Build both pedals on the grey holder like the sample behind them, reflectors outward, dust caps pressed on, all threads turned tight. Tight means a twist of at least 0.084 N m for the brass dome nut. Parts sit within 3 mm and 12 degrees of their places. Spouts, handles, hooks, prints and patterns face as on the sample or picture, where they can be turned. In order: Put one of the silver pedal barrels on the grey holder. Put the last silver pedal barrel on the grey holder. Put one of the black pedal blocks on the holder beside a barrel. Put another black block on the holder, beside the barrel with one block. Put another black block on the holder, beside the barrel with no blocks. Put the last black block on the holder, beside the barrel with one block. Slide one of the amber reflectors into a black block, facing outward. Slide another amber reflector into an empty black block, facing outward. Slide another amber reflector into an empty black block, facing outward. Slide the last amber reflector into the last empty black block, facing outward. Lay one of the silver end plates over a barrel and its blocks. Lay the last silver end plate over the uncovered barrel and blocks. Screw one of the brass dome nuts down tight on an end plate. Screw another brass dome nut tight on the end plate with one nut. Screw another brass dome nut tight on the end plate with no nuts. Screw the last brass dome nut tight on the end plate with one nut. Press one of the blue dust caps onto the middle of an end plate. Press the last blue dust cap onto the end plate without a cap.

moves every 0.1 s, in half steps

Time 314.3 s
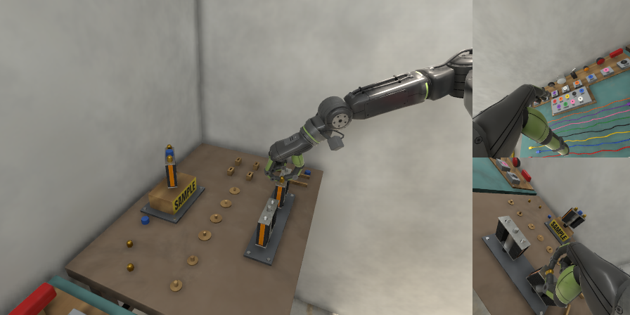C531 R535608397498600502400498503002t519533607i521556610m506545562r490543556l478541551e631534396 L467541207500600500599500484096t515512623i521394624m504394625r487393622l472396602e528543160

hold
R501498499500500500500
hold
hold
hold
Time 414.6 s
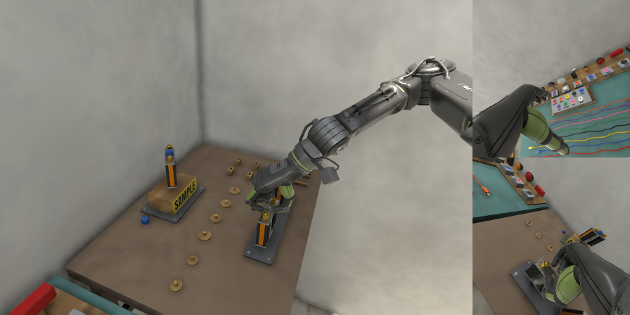C531 R523609366500600499400500504009t518530606i518565608m507543574r490541566l479539560e613540401 L467541207500600500599500484096t515512623i521394624m504394625r487393622l472396602e529543160

R499498499
R486498500
R472498498
R473498480
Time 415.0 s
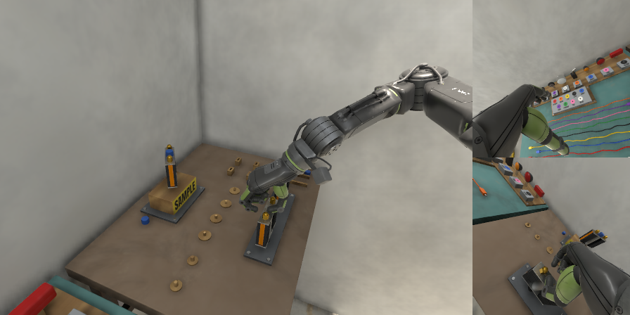C531 R520609366500600499400500504009t518530606i518564608m507543574r490541566l479539560e610544402 L467540207500600500599500484096t515512623i521394624m504394625r487393622l472396602e529543160

R483498459
R503498450
R520498450
R530498468t508501499
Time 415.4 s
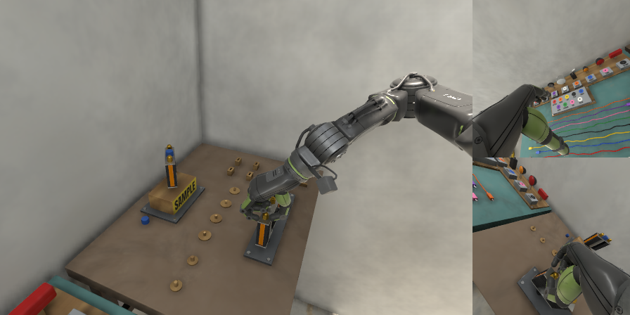C531 R521609358499600499400500503010t516529607i518564608m507543574r490541566l479539560e607549402 L467540208500600500599500484096t515512623i521394624m504394625r487393622l472396602e528543160

R530496506t505501499
R519498535t501500500
R504500551
R486500544
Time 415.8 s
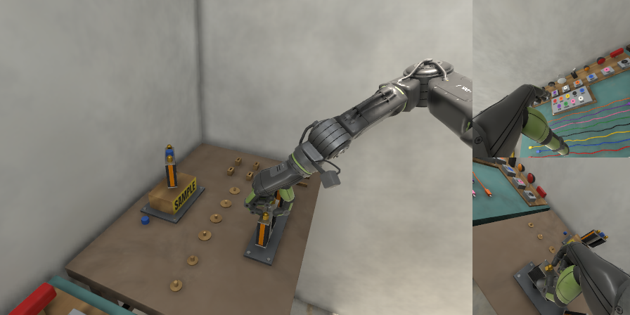C531 R523609365500600500400500504009t518530606i518565608m507543574r490541566l479539560e612541401 L467541207500600500599500484096t515512623i521394624m504394625r487393622l472396602e529543160

R474500516
R471498484
R481496460
R503496450
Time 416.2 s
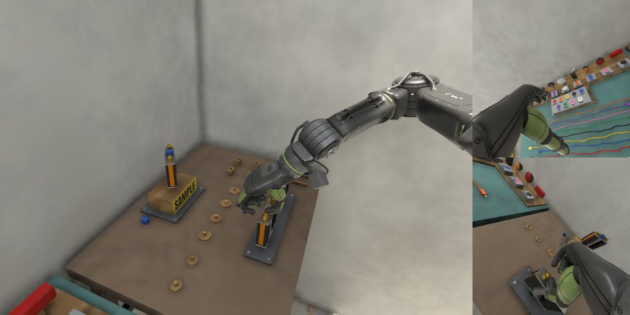C531 R518609363500600500400500504010t510529607i518565608m507543574r490541566l479539560e608548402 L467540208500600500599500484096t515512623i521394624m504394625r487393622l472396602e528543160

R520498450
R530498468t508501499
R531498508t505501499
R521498536t501500500
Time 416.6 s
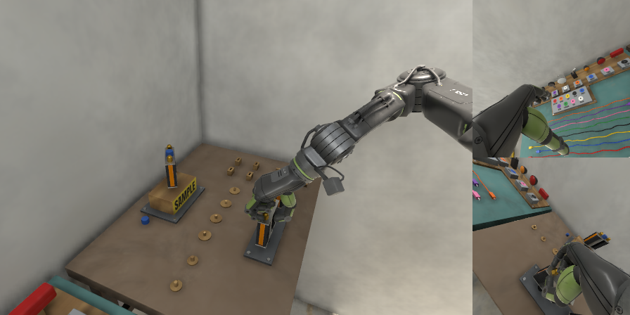C531 R523609359499600499400499503009t518529606i518565608m507543574r490541566l479539560e610545402 L467541207500600500599500484096t515512623i521394624m504394625r487393622l472396602e529543160

R503498549
R484500546
R472500518
R471498484
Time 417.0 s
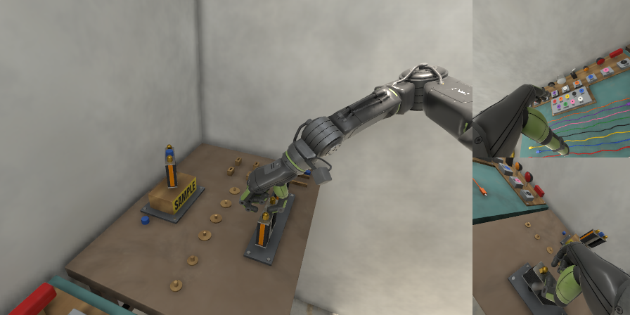C531 R519609366500600499400500504009t518529607i518565608m507543574r490541566l479539560e610544401 L467540208500600500599500484096t515512623i521394624m504394625r487393622l472396602e529543160

R482496458
R503496450
R520496450
R530496468t510501499
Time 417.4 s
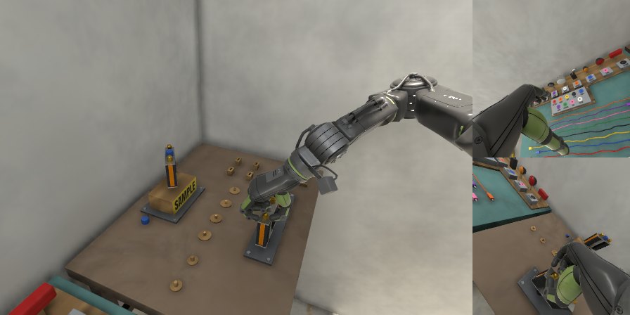C531 R521609358499600499400499503010t516529607i518565608m507543574r490541566l479539560e607549402 L467540208500600500599500484096t515512623i521394624m504394625r487393622l472396602e528543160

R531496508
R519498538t500500499
R503500549t499500500
R484502546
